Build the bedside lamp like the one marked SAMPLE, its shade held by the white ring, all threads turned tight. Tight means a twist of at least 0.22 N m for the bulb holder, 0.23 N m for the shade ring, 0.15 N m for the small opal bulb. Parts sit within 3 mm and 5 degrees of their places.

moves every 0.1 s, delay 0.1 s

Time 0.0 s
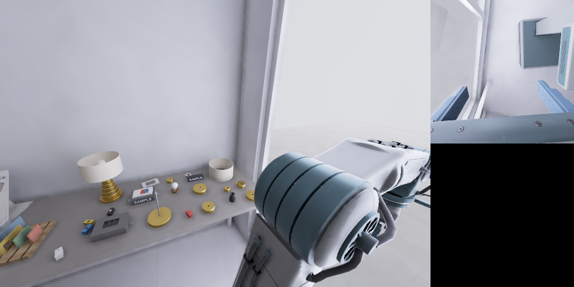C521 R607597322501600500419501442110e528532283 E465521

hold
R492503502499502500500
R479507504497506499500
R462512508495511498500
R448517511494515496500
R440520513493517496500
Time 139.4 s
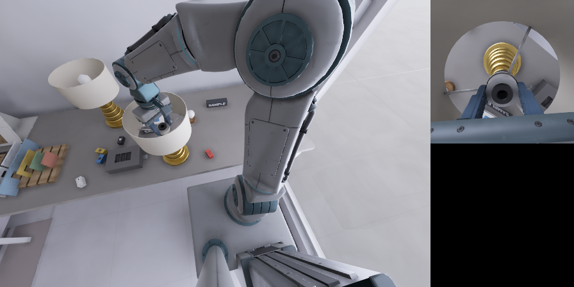C559 R450612332500600500434500425048e521519293 E488559

R500501500501558500500
R500501500500558500500
R500501500500559500500
R500501500500559499497
R500501500500559499497
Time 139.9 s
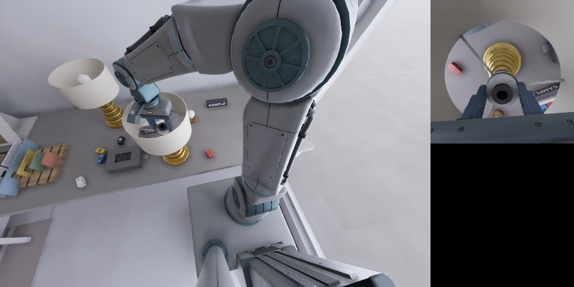C559 R450612332499600500402499519048e520519291 E488559

R500501500500558500500
R500501500501558500500
R500501500500555499500
R500501500500536500500
R500501500500515500500
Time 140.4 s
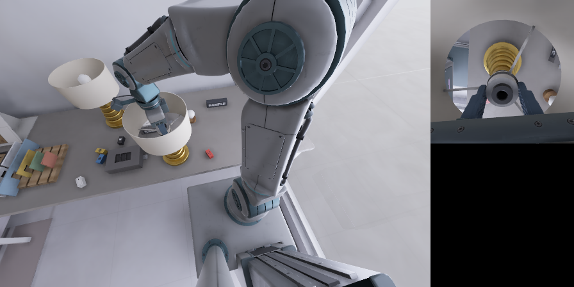C559 R450612332499600500465500594048e519519289 E488559

hold
hold
R500501500500499500510
hold
R500500500500496500500
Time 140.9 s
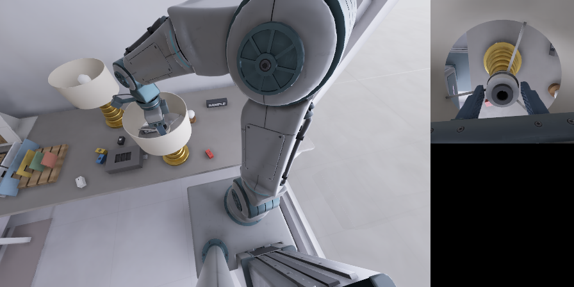C559 R450612332500600500467500594058e519519290 E488559

R501499500500476500500
R501500501500454500500e503500505
R500500501500441500500
R500500501500439500500
R500500499500439500500
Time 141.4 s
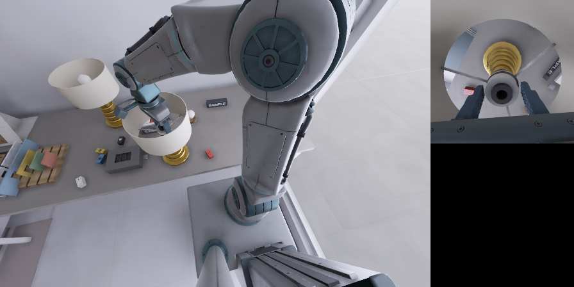C559 R450612333500600500411500546058e520519291 E488559

R500500499499439500500
R500500500499438500500
R500500501500438500500
R500500500500439500500
R500500500500439500500
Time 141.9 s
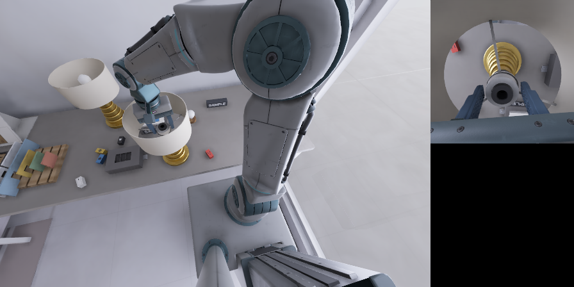C559 R450612333500600500418500443058e520519292 E488559

R500500500499439500500e505501507
R501500500499439500500
R501499500500439500500
R500500500500439500500
R500500500500439500500
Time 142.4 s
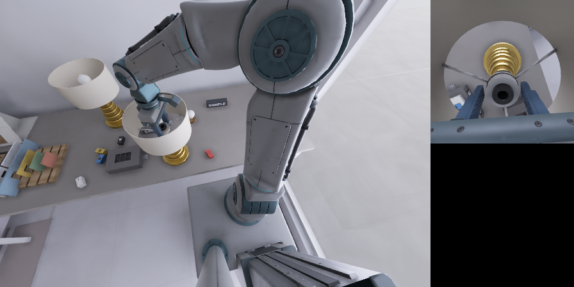C559 R450612332500600500501500400058e522519295 E488559

R500500501499439500500e507503512
R500500500499439500500
R500500500500438501500
R500500500500438501500e511504518
R500500499500439500500
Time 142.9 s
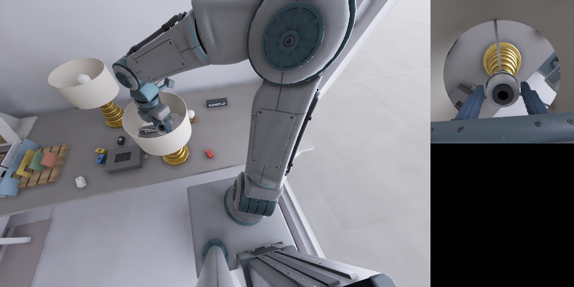C559 R450612333500600500589500454058e525521300 E488559

R500500501500439500500
R500500500500443500500
R500499500500463500500
R500500500500485500497
R500500500500498500497
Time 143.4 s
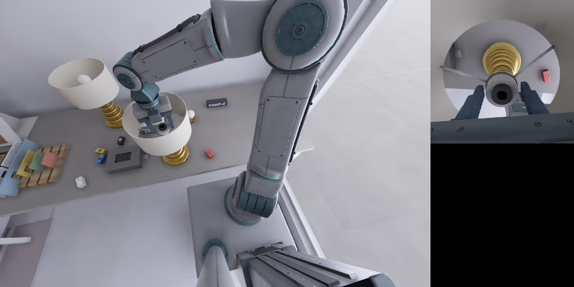C559 R450612332500600500592500539058e531525313 E488559

R500500500500501500497
hold
R500500500500500500497
hold
R500500500500500500497
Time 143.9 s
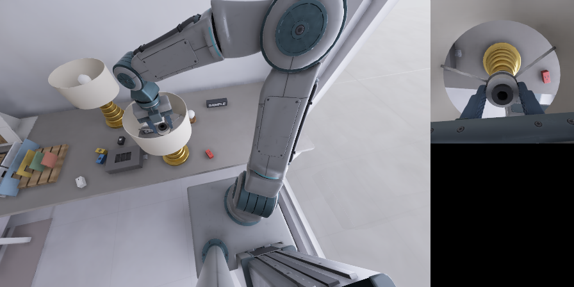C559 R450612333500600500592500539049e531525313 E488559

hold
R500500500500504500497
R500500500500524500497
R500500500500546500497
R500500499500559500497
R500500499500561500497
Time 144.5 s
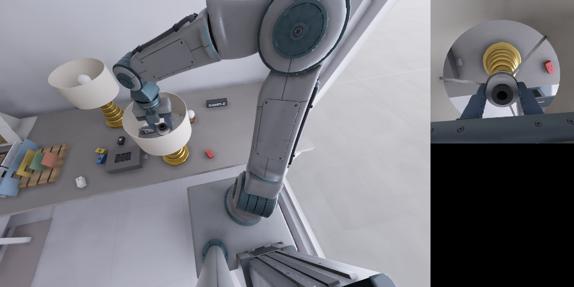C559 R450612333500600500600500508049e529523308 E488559

R500500500500561500497
R500500500500561500497
R500500500501561500497
R499500500501561499497
R499500500500561499500
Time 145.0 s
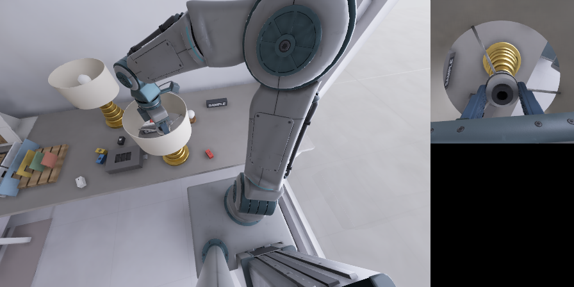C559 R450612333500600500544500410048e523520296 E488559

R499500500500562500497
R499500500501562500497
R499500500500561500497
R500500500500561500500
R500500500501561500497
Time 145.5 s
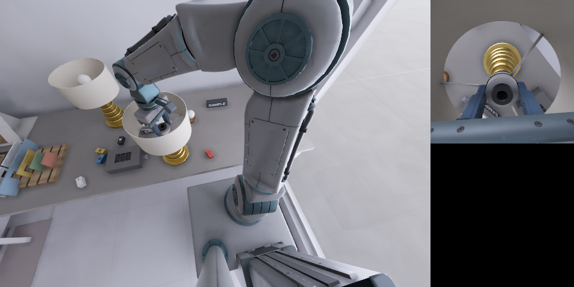C559 R450612332500600500441500419048e520519293 E488559

R500500500501561500497
R500500500501561500497
R500500500500561500497
R500500500500562500497
R500500500500562500497
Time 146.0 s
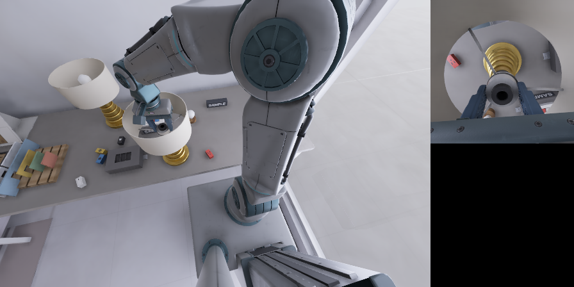C559 R450612332500600500401500514048e519519291 E488559

R500500500501561499497
R500500500501561499497
R500500500500557500500
R500500500500538500497
R500500500500515500497
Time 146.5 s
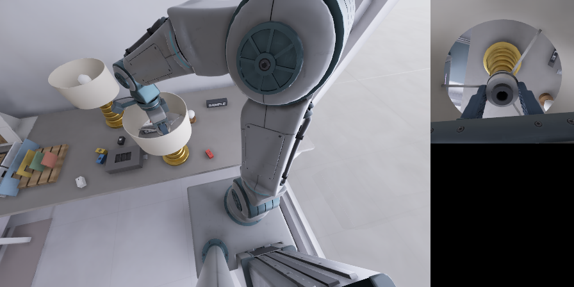C559 R450612332500600500454500589048e519519290 E488559

R500500500500503500497
R500500500500500500497
R500500500500500500497
R500500500500499500510
hold
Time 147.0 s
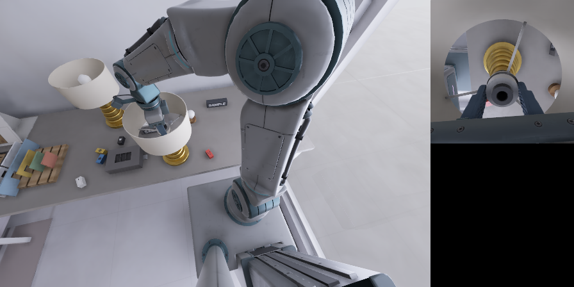C559 R450612332500600500467500594048e518519290 E488559

hold
hold
R500500500500496500500
R500500500500476500500e503501504
R501500500500454500500
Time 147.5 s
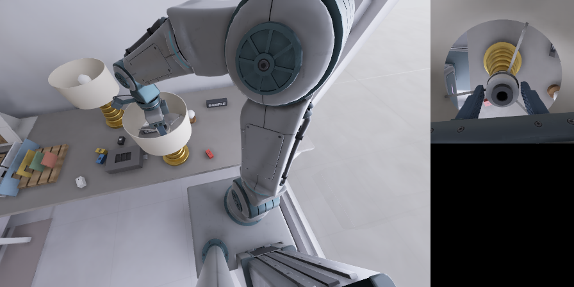C559 R450612332500600500462500592058e518519290 E488559

R501500501500442500500
R500500500499439500500
R500500500499439500500
R500500500499439500500
R501500500500439500500
